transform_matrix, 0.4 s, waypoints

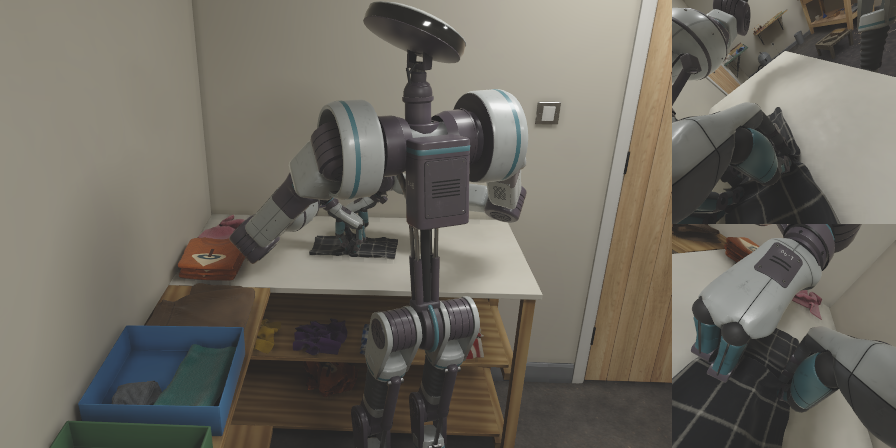R 663 -60 820, 0 0 -100, 46 89 0, 0, tips 20 47 152, 25 66 154, 5 65 153. L 565 -10 822, -1 -1 -100, 45 89 -2, 0, tips 23 -54 149, 29 -72 154, 6 -66 152. Base. Camera -1352 651 1815, 87 -28 -41, -30 -95 0
right matrix: -0.886 0.464 -0.001 0.663 0.464 0.886 0.002 -0.060 0.002 0.001 -1.000 0.820; gripper: 0.000; thumb: 0.020 0.047 0.152; index: 0.025 0.066 0.154; middle: 0.005 0.065 0.153
left matrix: -0.894 0.449 -0.009 0.565 0.449 0.894 -0.014 -0.010 0.002 -0.016 -1.000 0.822; gripper: 0.000; thumb: 0.023 -0.054 0.149; index: 0.029 -0.072 0.154; middle: 0.006 -0.066 0.152
base: 0.000 0.000 0.000

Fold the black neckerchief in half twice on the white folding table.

right matrix: -0.889 0.459 0.002 0.665 0.459 0.889 -0.009 -0.061 -0.006 -0.007 -1.000 0.834; thumb: 0.025 0.075 0.140; index: 0.029 0.046 0.145; middle: 0.006 0.056 0.149
left matrix: -0.893 0.450 -0.016 0.565 0.451 0.892 -0.027 -0.009 0.003 -0.031 -1.000 0.833; thumb: 0.025 -0.074 0.141; index: 0.029 -0.053 0.146; middle: 0.007 -0.060 0.149
